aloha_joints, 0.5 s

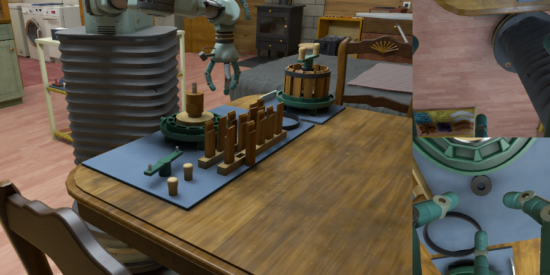R joints 95 45 -105 111 -119 94 107, 459 -220 855, 0 0 -100, -35 94 0, 58, tips 0 -37 147, 32 18 147, -32 18 147. L joints 119 44 -99 116 -103 111 -55, 413 198 1044, 0 0 -100, 0 -100 0, 142, tips 0 82 147, 71 -41 147, -71 -41 147. Torso joints 310. Base. Camera 664 -1477 1186, -19 91 -37, 98 20 -1
[2.069, 0.769, -1.733, 2.026, -1.798, 1.932, -0.966, 1.00, 0.000, 0.082, 0.147, 0.071, -0.041, 0.147, -0.071, -0.041, 0.147, 1.654, 0.788, -1.828, 1.941, -2.077, 1.635, 1.870, 0.41, 0.000, -0.037, 0.147, 0.032, 0.018, 0.147, -0.032, 0.018, 0.147, 0.310, 0.000, 0.000, 0.000]

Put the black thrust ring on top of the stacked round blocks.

[2.072, 0.770, -1.732, 2.025, -1.797, 1.934, -0.968, 1.00, 0.000, 0.082, 0.147, 0.071, -0.041, 0.147, -0.071, -0.041, 0.147, 1.476, 0.716, -1.880, 1.827, -2.160, 1.454, 1.882, 0.41, 0.000, -0.038, 0.147, 0.032, 0.018, 0.147, -0.032, 0.018, 0.147, 0.309, 0.000, 0.000, 0.000]
